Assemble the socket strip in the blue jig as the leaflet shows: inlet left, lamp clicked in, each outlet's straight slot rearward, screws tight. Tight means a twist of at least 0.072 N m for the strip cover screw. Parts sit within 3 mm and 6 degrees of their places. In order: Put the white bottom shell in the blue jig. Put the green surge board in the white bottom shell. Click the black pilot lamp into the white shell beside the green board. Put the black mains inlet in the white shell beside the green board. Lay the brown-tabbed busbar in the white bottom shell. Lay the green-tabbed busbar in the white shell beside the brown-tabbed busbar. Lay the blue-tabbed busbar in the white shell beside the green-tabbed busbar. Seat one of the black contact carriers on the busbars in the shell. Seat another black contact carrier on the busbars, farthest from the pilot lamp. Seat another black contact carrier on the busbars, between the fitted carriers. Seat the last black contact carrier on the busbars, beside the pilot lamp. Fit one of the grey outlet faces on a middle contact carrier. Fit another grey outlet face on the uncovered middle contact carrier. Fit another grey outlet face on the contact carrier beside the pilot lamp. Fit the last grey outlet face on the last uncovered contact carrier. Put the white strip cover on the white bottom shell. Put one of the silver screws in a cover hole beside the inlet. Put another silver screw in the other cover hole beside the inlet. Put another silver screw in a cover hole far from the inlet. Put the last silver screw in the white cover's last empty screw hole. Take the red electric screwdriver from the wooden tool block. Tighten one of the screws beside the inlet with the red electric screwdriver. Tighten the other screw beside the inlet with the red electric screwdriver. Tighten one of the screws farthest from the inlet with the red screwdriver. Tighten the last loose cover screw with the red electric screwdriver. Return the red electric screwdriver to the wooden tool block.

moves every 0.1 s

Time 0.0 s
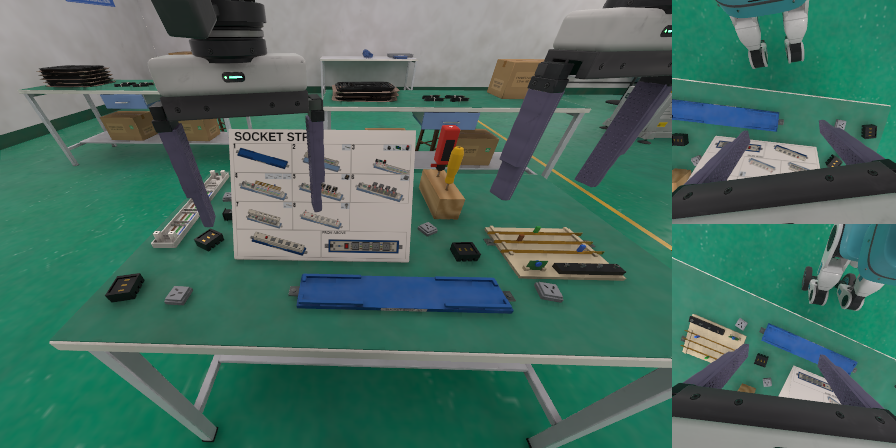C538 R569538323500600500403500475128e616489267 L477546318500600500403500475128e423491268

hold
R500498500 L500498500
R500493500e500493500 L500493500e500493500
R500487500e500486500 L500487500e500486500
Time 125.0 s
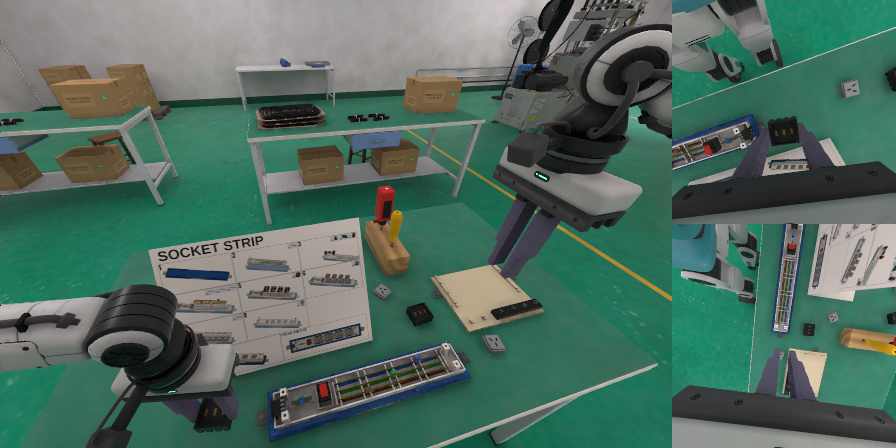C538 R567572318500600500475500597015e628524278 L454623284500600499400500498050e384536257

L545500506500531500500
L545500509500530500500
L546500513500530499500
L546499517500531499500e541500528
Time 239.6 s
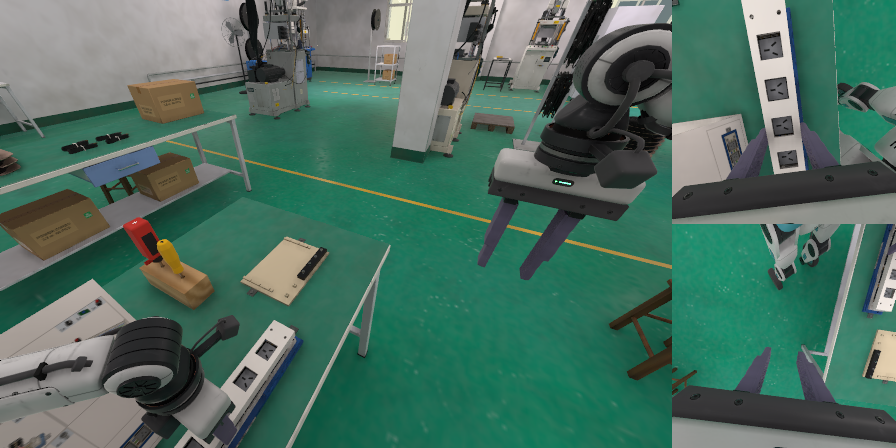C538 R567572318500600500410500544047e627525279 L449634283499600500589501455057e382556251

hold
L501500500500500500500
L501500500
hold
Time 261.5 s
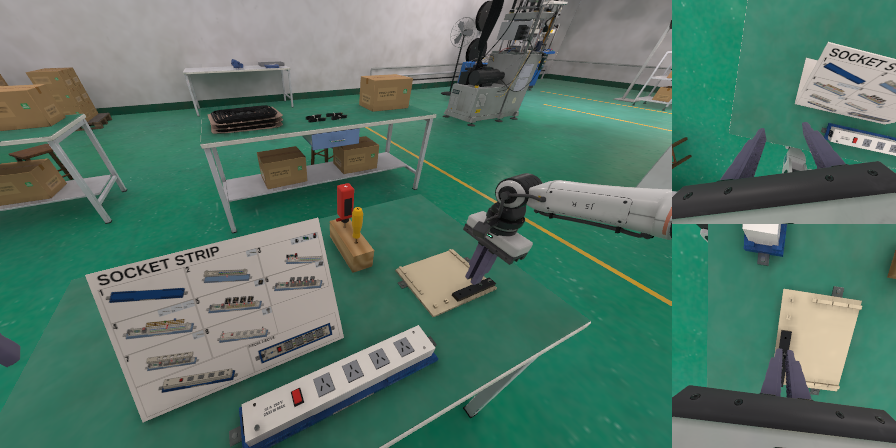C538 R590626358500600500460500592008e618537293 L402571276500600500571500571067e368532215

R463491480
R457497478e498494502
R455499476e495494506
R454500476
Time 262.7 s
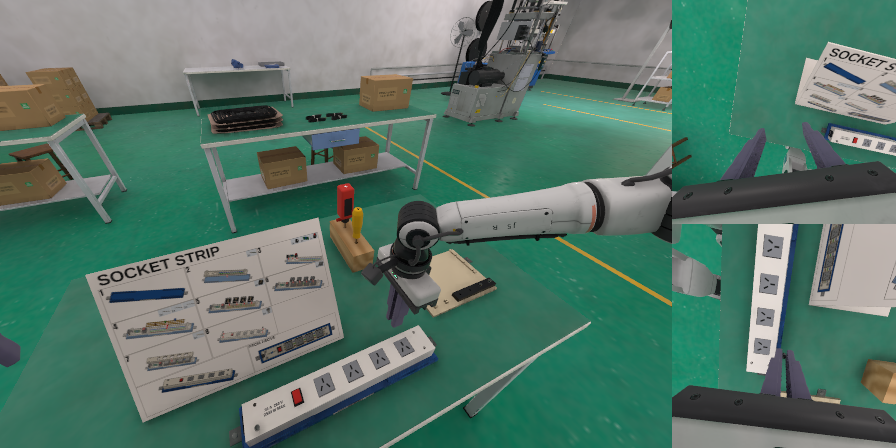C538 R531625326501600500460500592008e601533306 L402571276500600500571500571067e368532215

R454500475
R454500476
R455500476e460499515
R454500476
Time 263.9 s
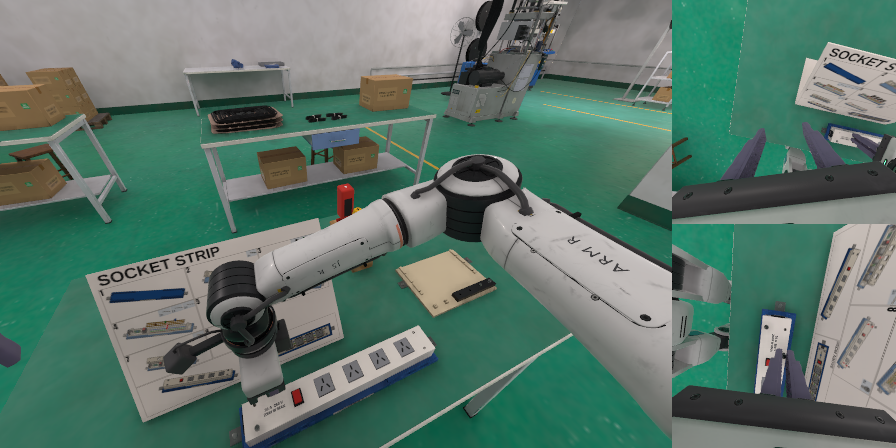C538 R471626293501600500460501592008e542537315 L402572276500600500571500571067e368532215

R469506484
R480507490
R490506495
R497504499
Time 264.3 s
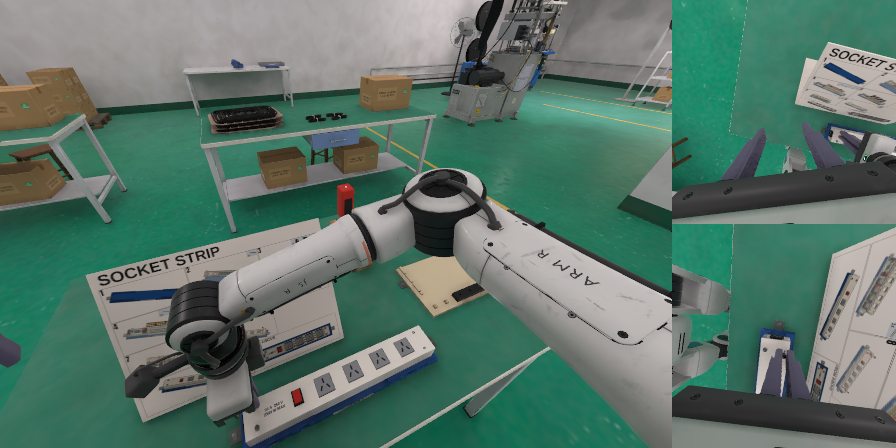C538 R464628289500600500460500592008e533540311 L402571276500600500571500571067e368532215

hold
hold
hold
R500502500
R500504500
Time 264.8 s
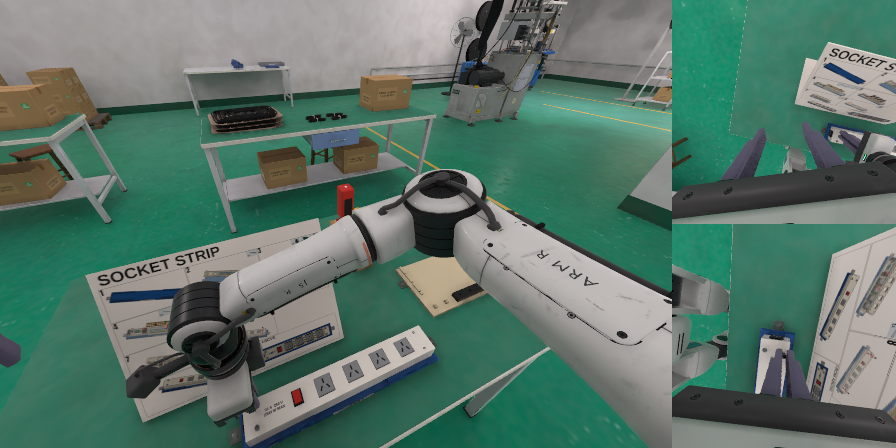C538 R464629289500600500460500592008e533540311 L402571276500600500571500571067e368532215

R501506500501499500500
R501506499
R500506499
R500505500
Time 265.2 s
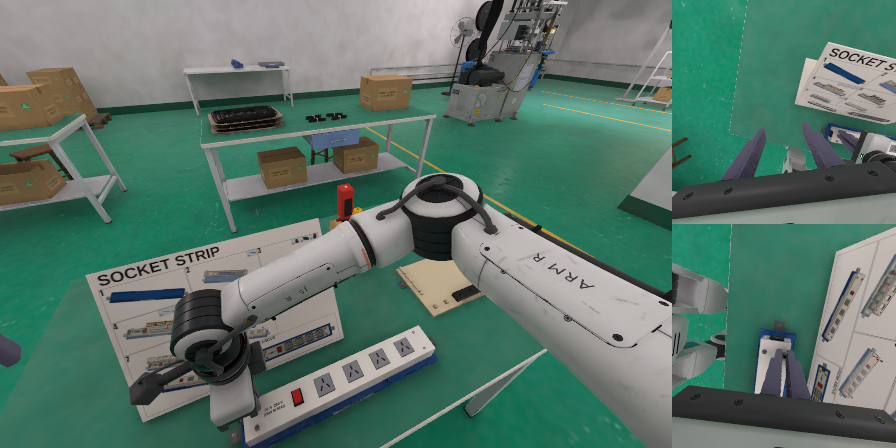C538 R464631289500600501459499591008e532542311 L402571276500600500571500571067e368532215

hold
hold
hold
R500501500
R500502500
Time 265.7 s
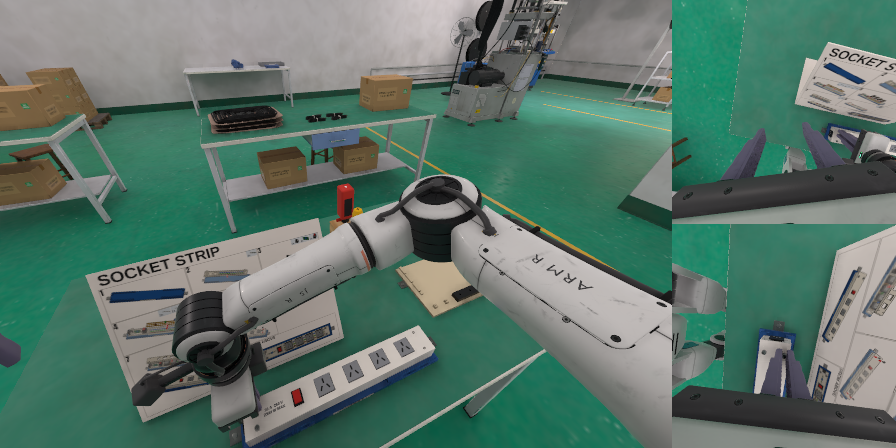C538 R464632289500600501459499591008e532542311 L402571276500600500571500571067e368532215

R500503500
R500503500
hold
hold
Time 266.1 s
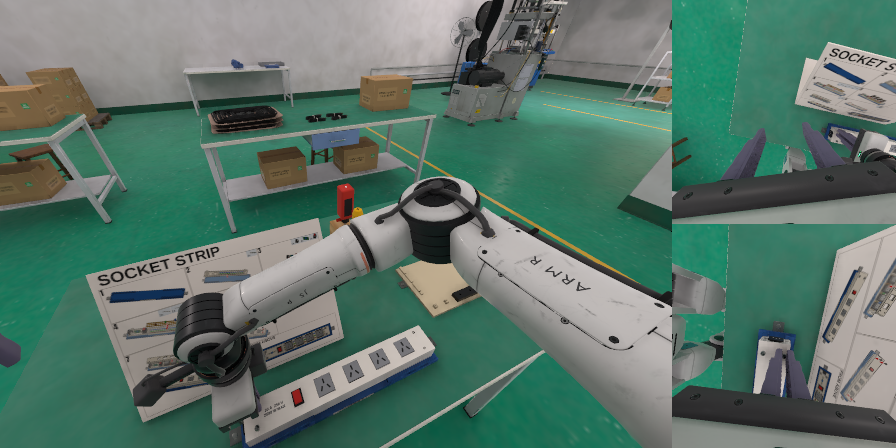C538 R464633289500600501459499591008e532543311 L402571276500600500571500571067e368532215

hold
R501501500500500499511
hold
hold
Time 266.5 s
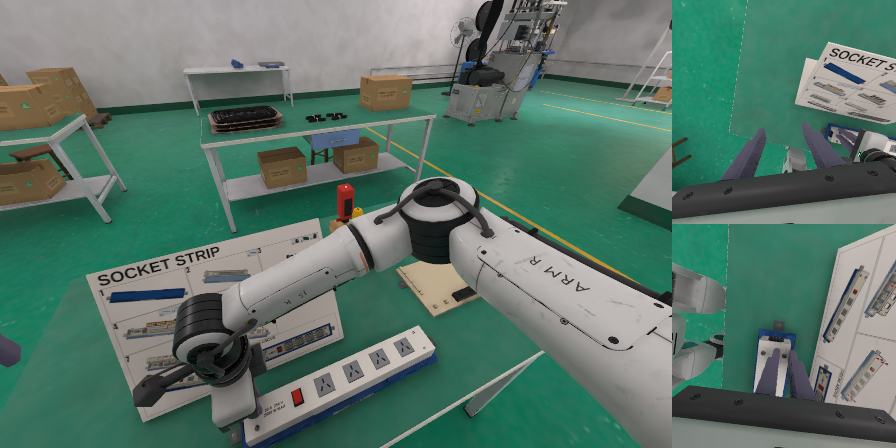C538 R464633289501600501459500591019e532543311 L402572276500600500571500571067e368532215

hold
hold
hold
R499495500
R500490501
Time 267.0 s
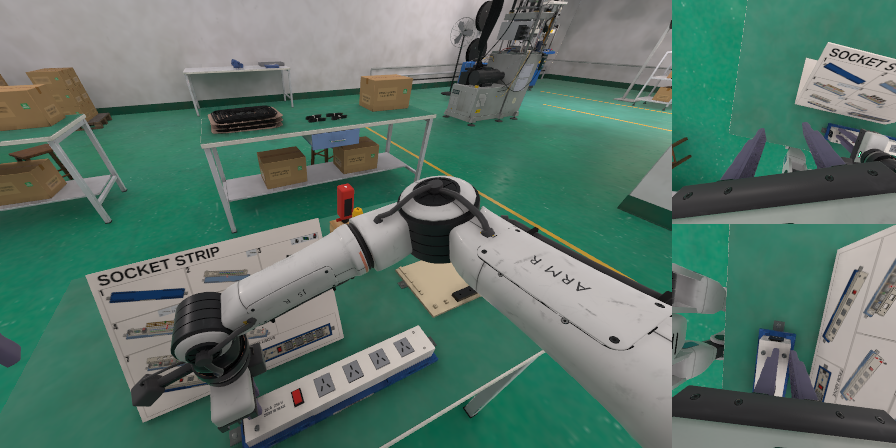C538 R464632289501600500459500591019e532542311 L402571276500600500571500571067e368532215

R507487504
R516486508500500500508
R528490515
R538495521
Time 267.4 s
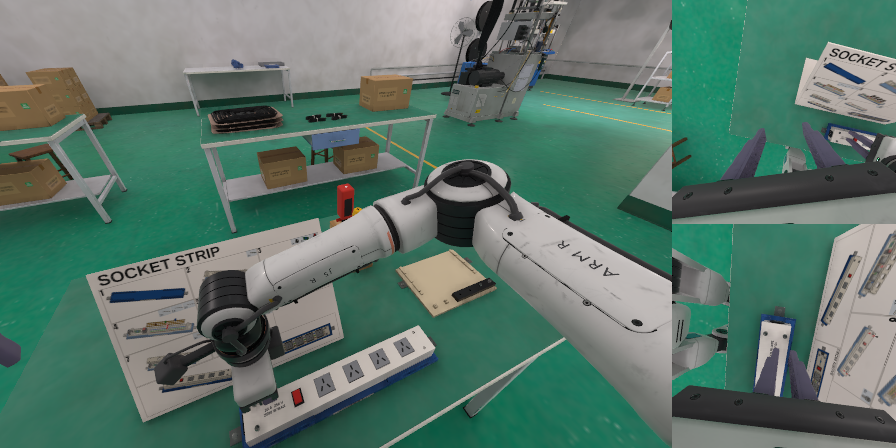C538 R473627294500600501459499591019e540538314 L402572276500600500571500571067e368532215

R544499523
R546501524
R547501525
R547501525
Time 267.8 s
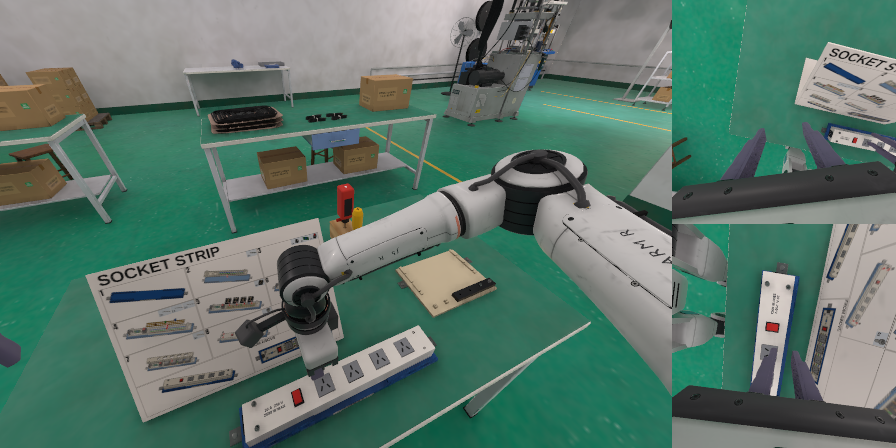C538 R490627304500600501459499591027e561536317 L402571276500600500571500571067e368532215

R547501524
R547501524e547495493
R547501525500501500500e545494490
R547501525e544495487
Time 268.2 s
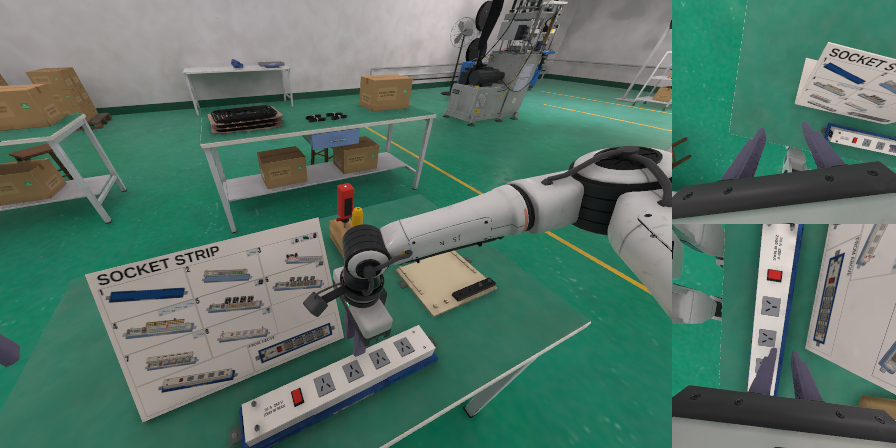C538 R514627316499600500460499592027e582534314 L402571276500600500571500571067e368532215

R547501525
R547501525
R547501525
R547501524
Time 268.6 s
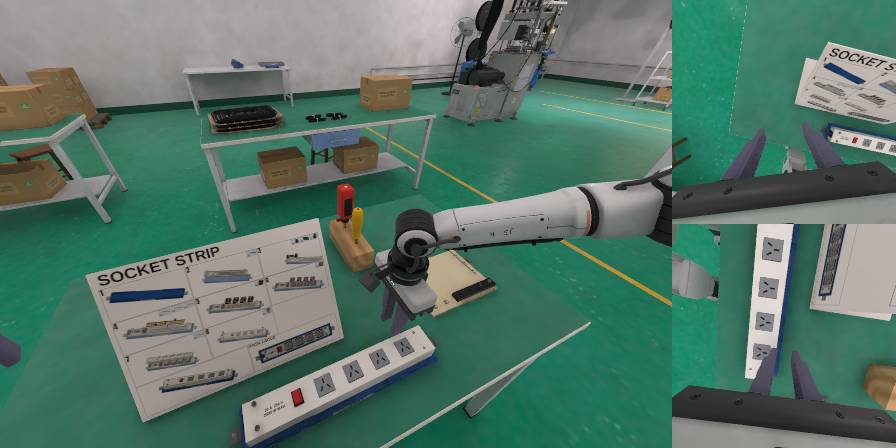C538 R534628327499600500460499592027e600534307 L402571276500600500571500571067e368532215

R547501524499500499500
R547501525
R547501525e521499484
R547501525e517498485
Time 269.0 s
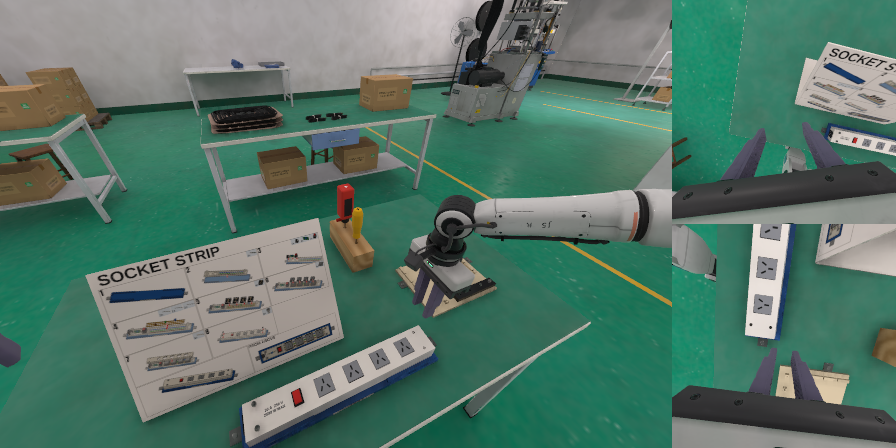C538 R555628339499600499460501592027e612535299 L402571276500600500571500571067e368532215

R546501525
R546501524
R547500525
R547501525
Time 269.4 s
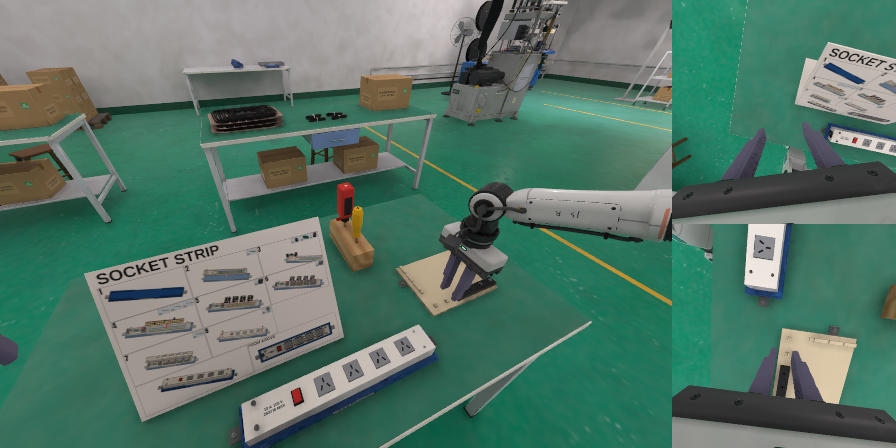C538 R575628350499600499460500592027e617535294 L402570276500600500571500571067e368531215

R547501525
R547501524e501500499
R545502523
R540505522
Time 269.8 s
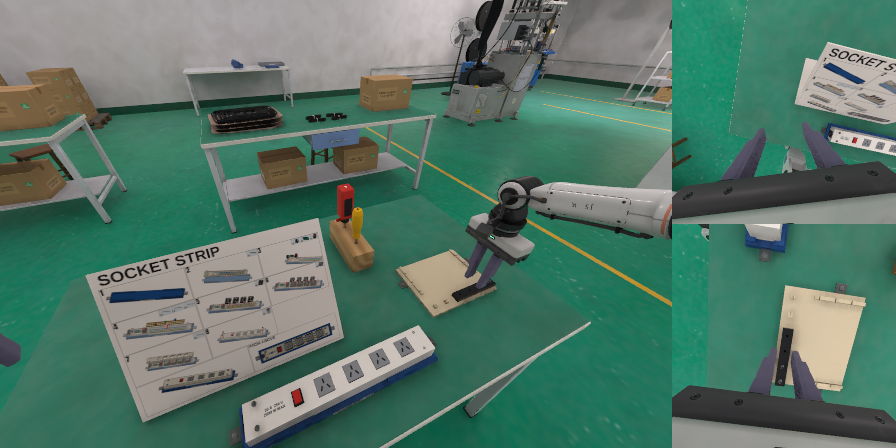C538 R595629360499600499460501592027e618537293 L402571276500600500571500571067e368532215

R531512517
R520516511
R509516505
R503513502
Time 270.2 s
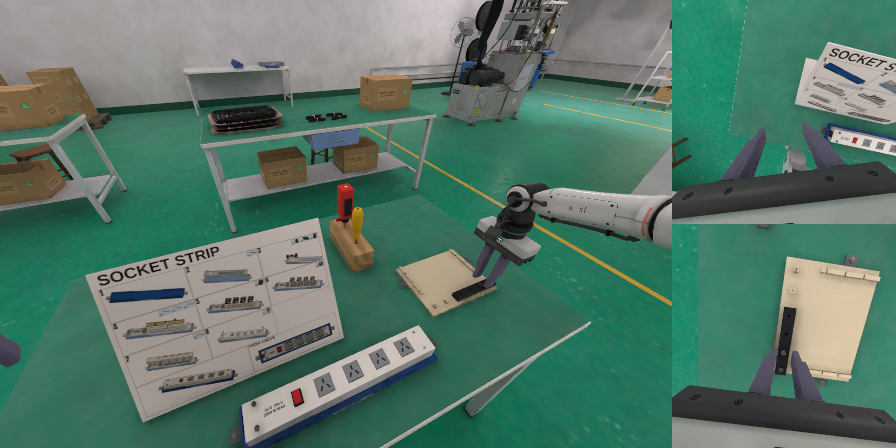C538 R603636364500600499460501592027e615540296 L402571276500600500571500571067e368532215

R500507500
hold
R500500500
hold
R500501500
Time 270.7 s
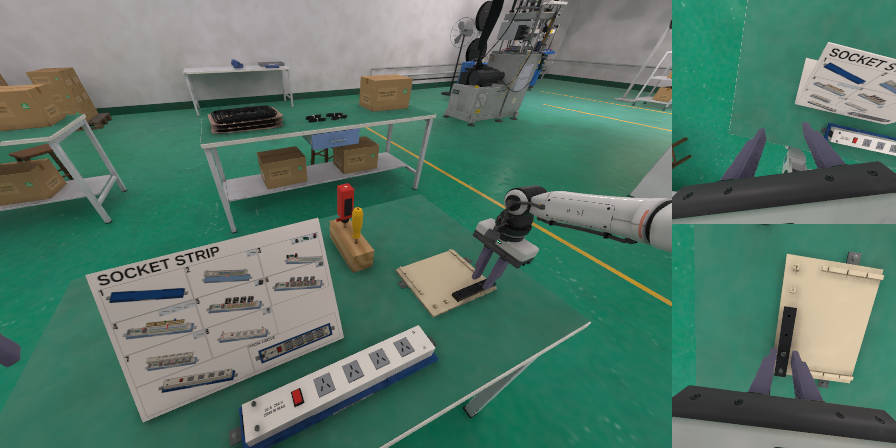C538 R603637364500600500460500592027e615541296 L402571276500600500571500571067e368532215

R500503500
R501504500
R501506500
R500507500
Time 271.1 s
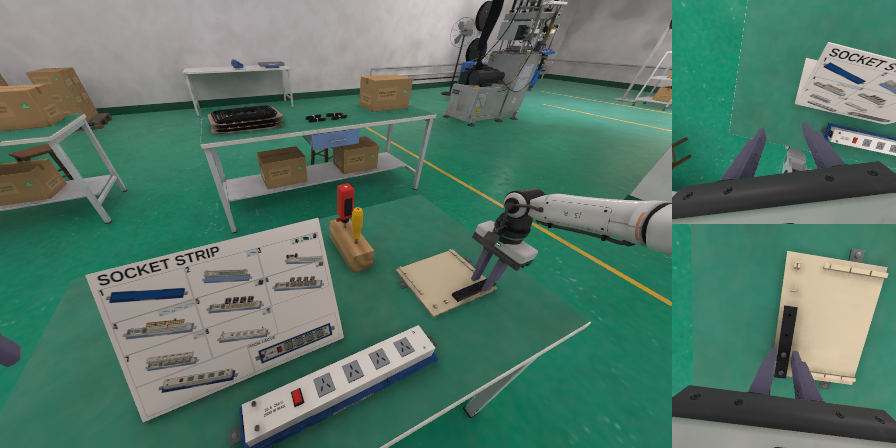C538 R603639364500600500460500592027e614542296 L402571276500600500571500571067e368532215

hold
hold
R500500500501500500473
hold
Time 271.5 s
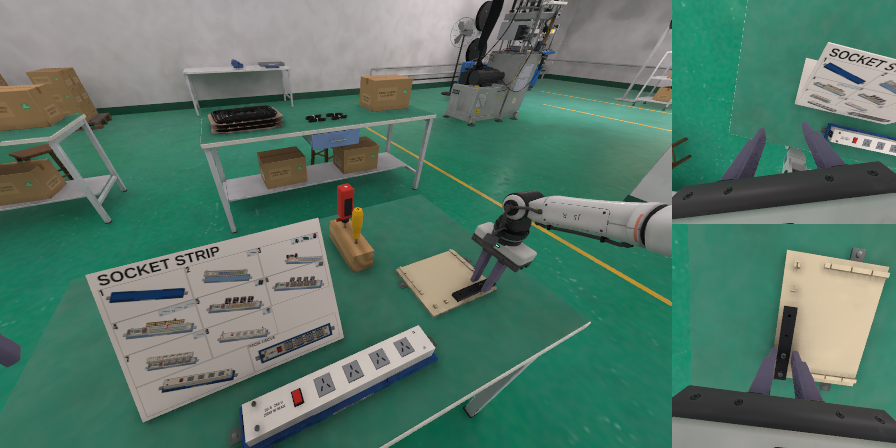C538 R603640364500600500460500592027e614542296 L402571276500600500571500571067e368532215

hold
hold
hold
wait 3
R500497500
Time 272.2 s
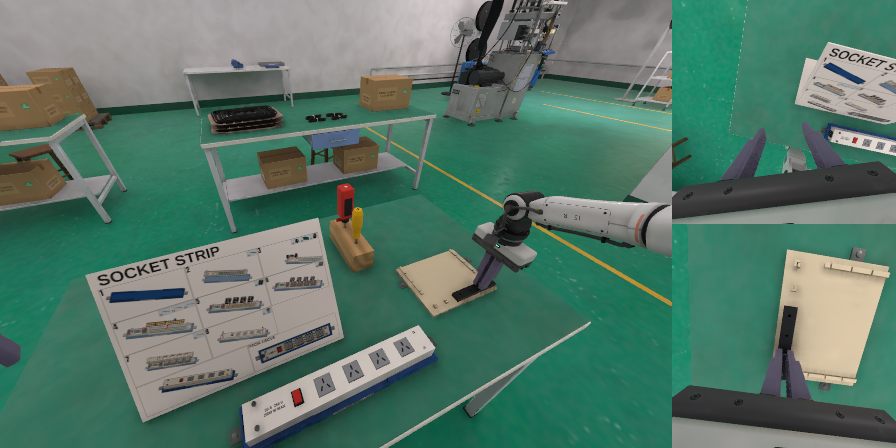C538 R603640364500600500460500592008e615542296 L402571276500600500571500571067e368532215

R500493500
R500485500
R499477499499501500500
R493473494499503500500
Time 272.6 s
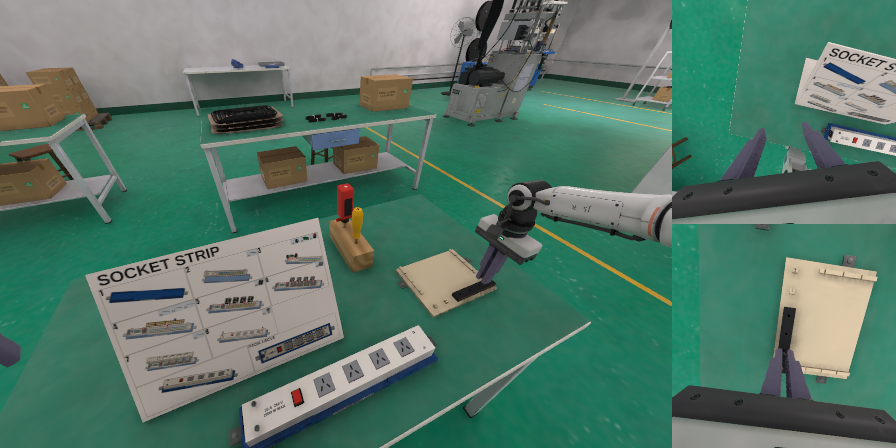C538 R603633364500600500461500592008e616540295 L402571276500600500571500571067e368532215

R485474487500506500500
R475482478500510500500
R467492471499514501500e511492487
R462498467499516501500e508494490
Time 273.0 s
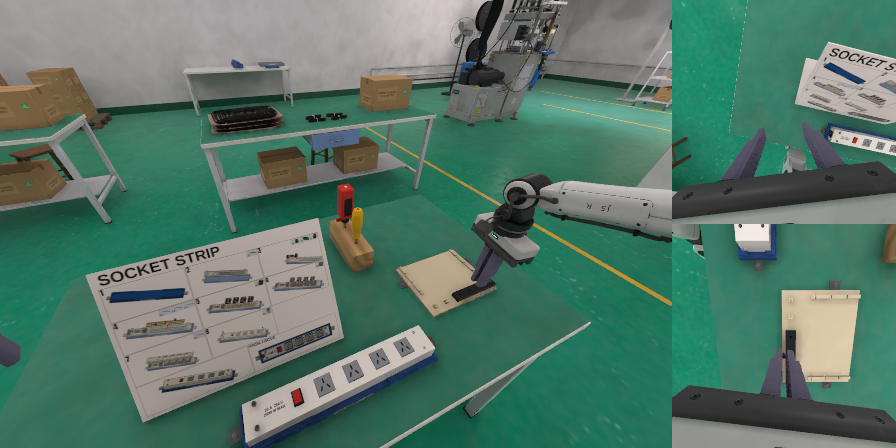C538 R591625354500600501478499597008e621536289 L402571276500600500571500571067e368532215

R460500465499516500500
R460500464499517500500
R460500465499517501500
R460500465500517501500
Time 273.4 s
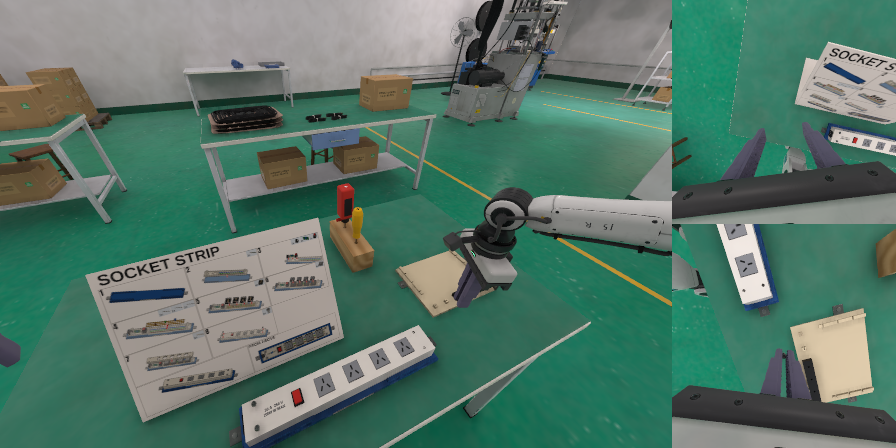C538 R573625338500600500502500600008e623535287 L402571276500600500571500571067e368532215

R460501465500517501500
R459500465499517501500
R460500466499517501500e489496513
R465503470499515500500
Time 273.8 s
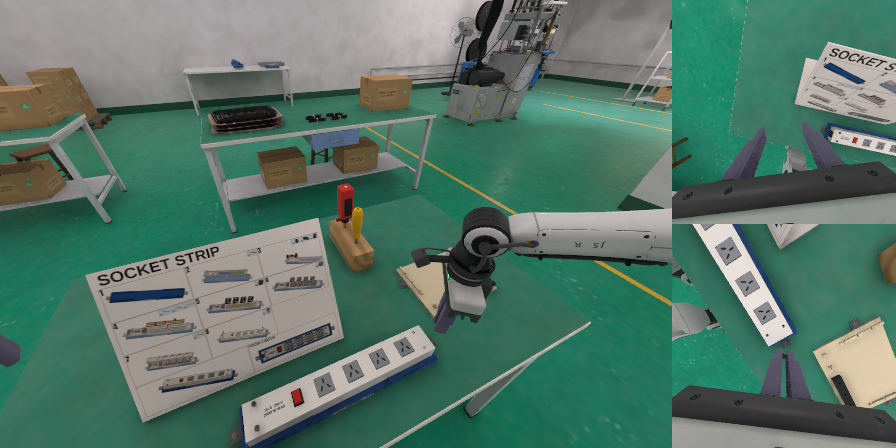C538 R556625323500600500527500596008e621534290 L402571276500600500571500571067e368532215

R472506476500512500500
R483508484500508501500
R491507492
R497504497499501501500
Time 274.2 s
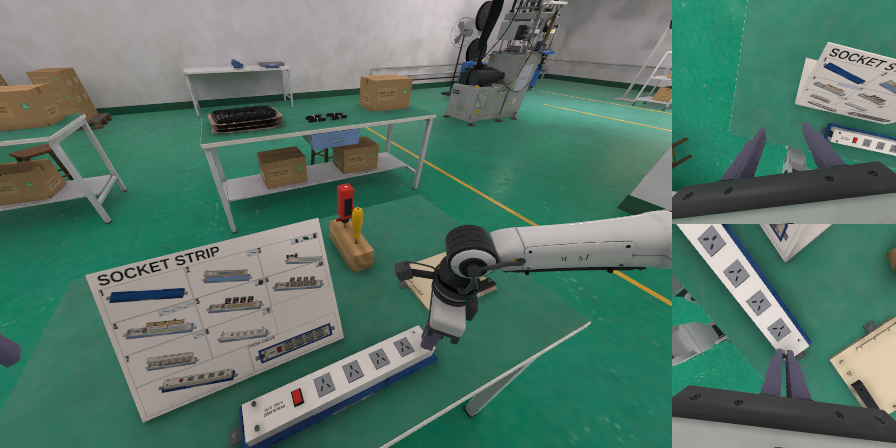C538 R549628316500600500536500593008e617535294 L402571276500600500571500571067e368532215

hold
R500500500
hold
hold
R500502500
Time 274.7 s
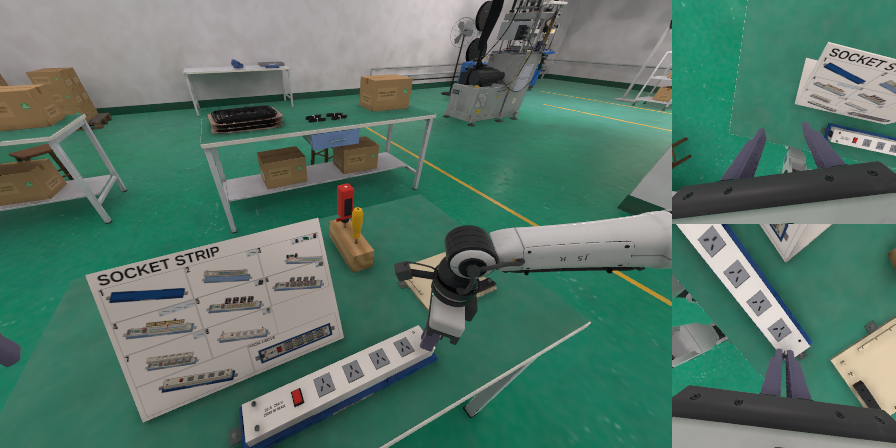C538 R549629316499600500537500593008e617535294 L402571276500600500571500571067e368532215

R500504500500500499500
R500505500
R500506500
R500506500
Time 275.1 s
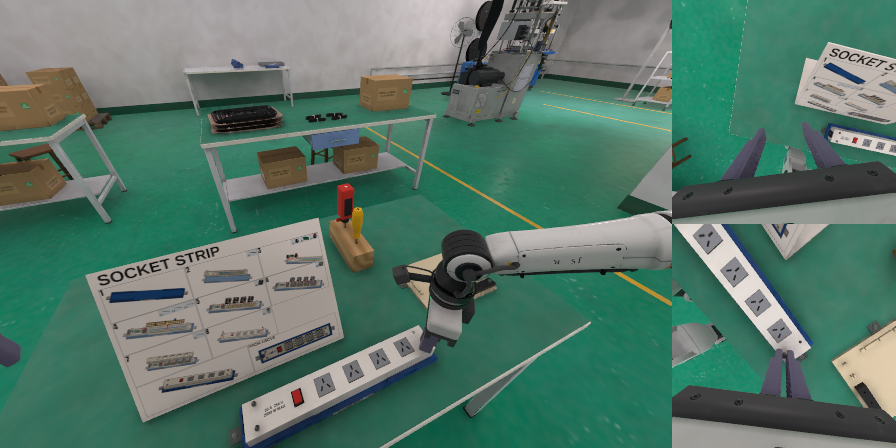C538 R549631316500600500537500593008e616536295 L402571276500600500571500571067e368532215

R500505500
R500503500
hold
hold
R500501500
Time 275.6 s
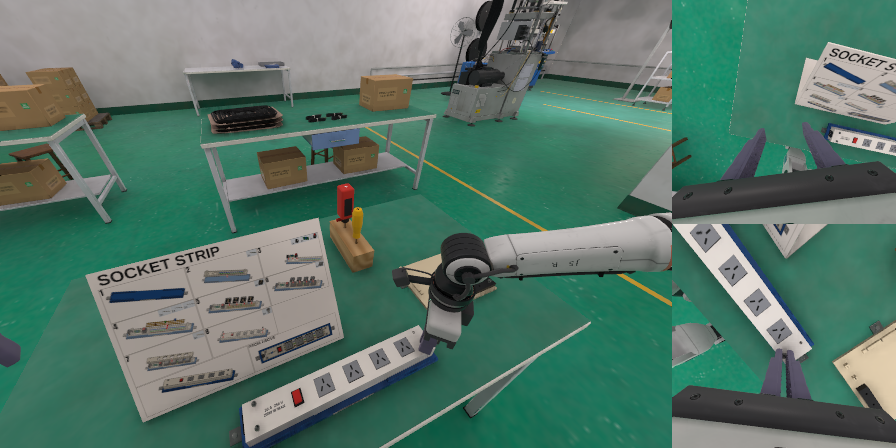C538 R549632316500600500537500593008e616537295 L402571276500600500571500571067e368532215

R500502500
R500502500
R500502500
hold
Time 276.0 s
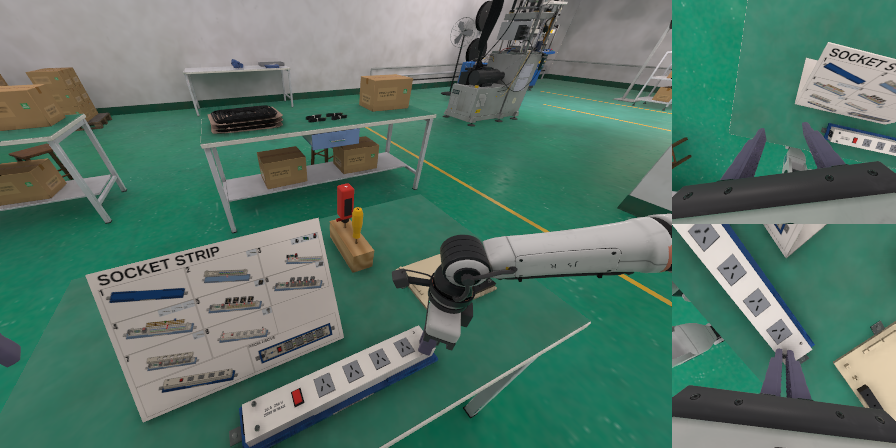C538 R549633316500600500537500593008e615537296 L402571276500600500571500571067e368532215

hold
hold
R500501501500499500511
hold
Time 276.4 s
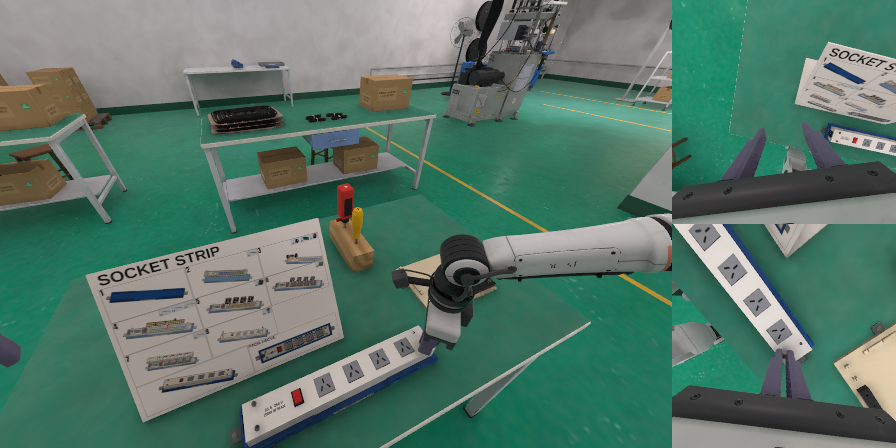C538 R549633316500600500536500593008e615537296 L402571276500600500571500571067e368532215

hold
hold
R500501500
hold
hold
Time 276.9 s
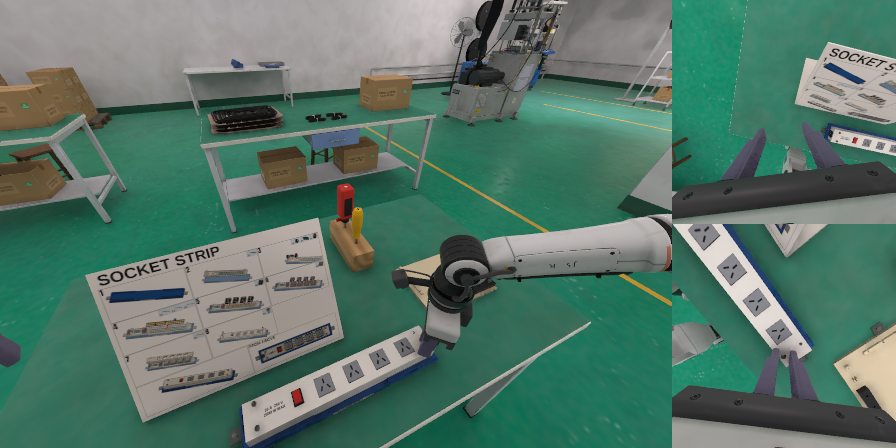C538 R549633316500600500536500593019e615537296 L402571276500600500571500571067e368532215

hold
R500495500
R501491500
R505487504500498500500
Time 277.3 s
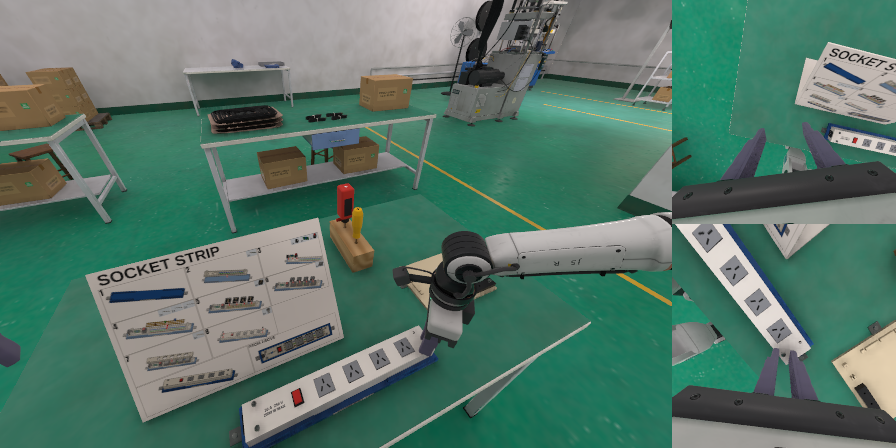C538 R550631317500600500535500594019e616536295 L402571276500600500571500571067e368532215

R512486510500496500508
R522490518500493500500
R531496525500490500500
R536500529500487500500
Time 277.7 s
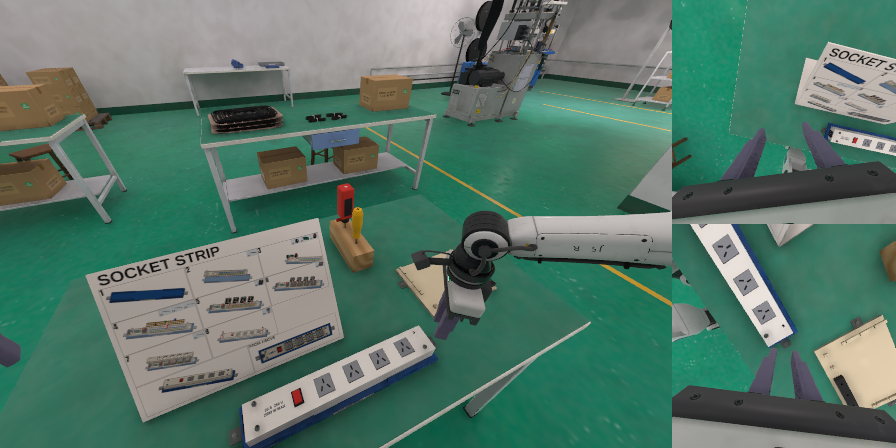C538 R560627326500600500523500597027e621535290 L402571276500600500571500571067e368532215

R538501530500486500500e508498490
R538501531500486499500
R538501532501486499500
R538502531501486500500
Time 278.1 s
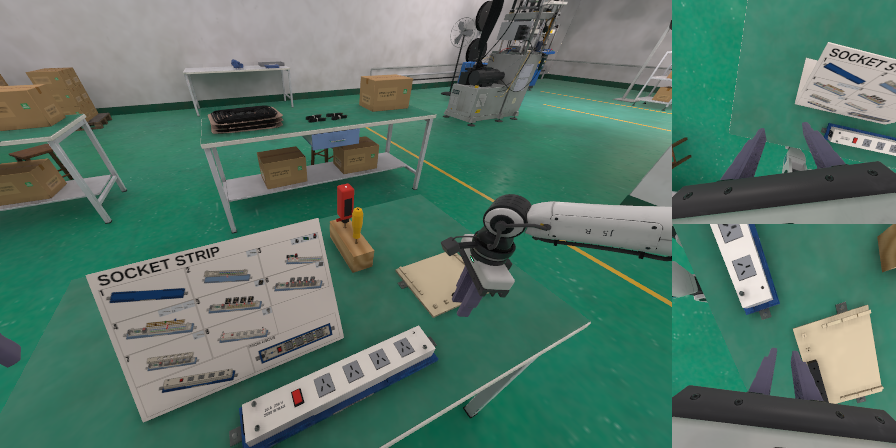C538 R577628339500600500502500600027e624535286 L402572276500600500571500571067e368532215

R539502531500486500500
R539502532500486499500
R538501532501486499500
R538501531501486500500
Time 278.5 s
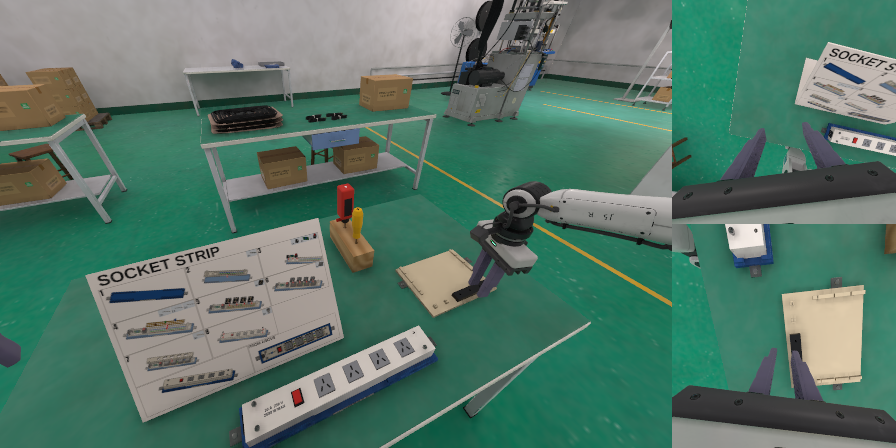C538 R594628353500600500482500598027e623536288 L402572276500600500571500571067e368532215

R538502530501486500500
R536504530501487499500e487502516
R532506527500488499500
R524511520501491499500
